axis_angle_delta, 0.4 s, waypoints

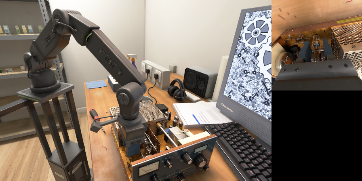R 535 -110 90, 0 0 -100, -70 71 0, 34. Camera 687 -402 435, -38 83 -41, 91 41 -1

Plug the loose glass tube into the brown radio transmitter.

position: -0.1 0.0 6.6
